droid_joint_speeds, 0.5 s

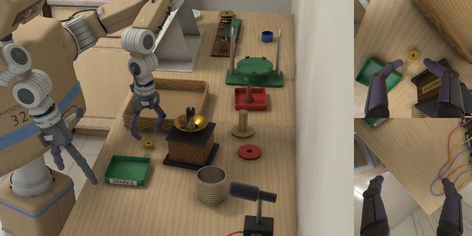R joints 150 22 -120 127 -50 23 -150, 349 -150 200, 27 11 -96, 94 -26 24, 126, tips 0 -74 146, 0 74 147. L joints 122 36 -119 137 -66 10 71, 281 246 57, 0 0 -100, 43 90 0, 46, tips 0 32 146, 0 -31 146. Torso joints 499. Base. Camera 1130 -925 1025, -45 71 -54, 86 52 -3

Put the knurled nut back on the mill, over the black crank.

[0.00, 0.00, 0.00, 0.00, 0.00, 0.00, 0.00, 0.00, 0.000, 0.000, 0.000, 0.000, 0.000, 0.000, -0.21, -0.05, -0.13, -0.06, 0.08, -0.27, -0.05, 0.77, 0.000, -0.012, 0.000, 0.000, 0.010, 0.000, 0.000, 0.000, 0.000, 0.000]
